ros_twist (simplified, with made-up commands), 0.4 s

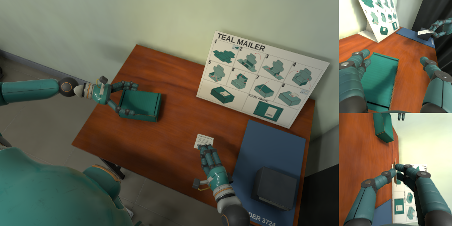R 433 -158 904, 59 75 -30, 36 9 93, 0, tips 0 -6 145, 12 7 146, -12 7 146. L 456 174 895, 51 -80 -31, -81 -57 15, 110, tips 0 64 146, 12 -63 147, -12 -63 147. Base. Camera 173 -212 1644, 37 28 -89, 57 -82 -1

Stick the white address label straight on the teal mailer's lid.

right_twist: {linear: {x: 0.034, y: 0.191, z: -0.003}, angular: {x: -0.02, y: 0.06, z: 0.06}}
right_gripper: {position: 0.000}
right_thumb: {thumb_x: 0.000, thumb_y: 0.000, thumb_z: 0.000}
right_index: {index_x: 0.000, index_y: 0.000, index_z: 0.000}
right_middle: {middle_x: 0.000, middle_y: 0.000, middle_z: 0.000}
left_twist: {linear: {x: 0.077, y: 0.091, z: -0.030}, angular: {x: -0.09, y: 0.06, z: 0.03}}
left_gripper: {position: 0.110}
left_thumb: {thumb_x: 0.000, thumb_y: 0.000, thumb_z: 0.000}
left_index: {index_x: 0.000, index_y: 0.000, index_z: 0.000}
left_middle: {middle_x: 0.000, middle_y: 0.000, middle_z: 0.000}
cmd_vel: {linear: {x: 0.000, y: 0.000}, angular: {z: 0.000}}
